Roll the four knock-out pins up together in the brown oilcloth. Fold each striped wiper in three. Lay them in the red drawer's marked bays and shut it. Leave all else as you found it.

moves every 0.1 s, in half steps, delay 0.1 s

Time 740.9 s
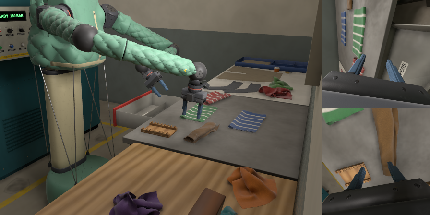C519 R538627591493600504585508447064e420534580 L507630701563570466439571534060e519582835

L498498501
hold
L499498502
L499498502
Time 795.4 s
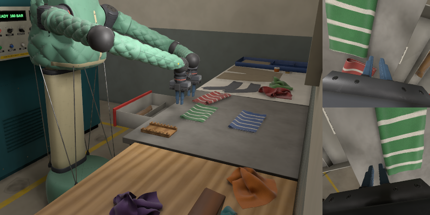C519 R532634659501600499589499455015e433537591 L551634698501600500411501545018e525579820

R553518448501500502500e523526526 L551516440
R540528460e523532528 L541526456500500500500
R526536477e521536527 L526536477
R514532490 L515534489
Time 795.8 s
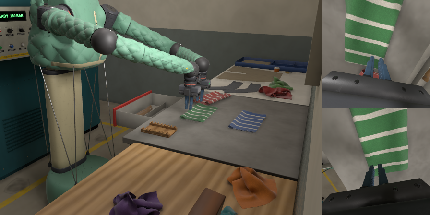C519 R541638650499600500589501455012e436539593 L560638688499600501411499545013e526579810

R507526496 L505528494
R501518496 L501518498
R499514498 L499514498
R498510499 L498510499
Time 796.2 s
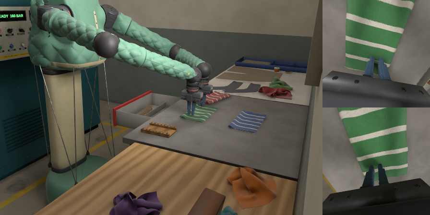C519 R544645648499600500589501455012e437543595 L563645686500600501411499545013e526582807

R498508499 L498506501
L498502501
hold
hold
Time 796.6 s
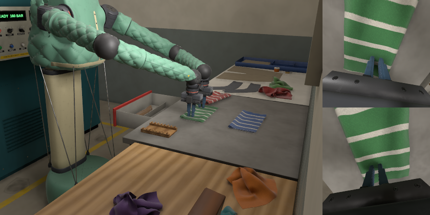C519 R544647648500600500589500455012e437544596 L563647686500600500411500545013e525583807

L498496501500500500497
hold
hold
R498498501 L496498499
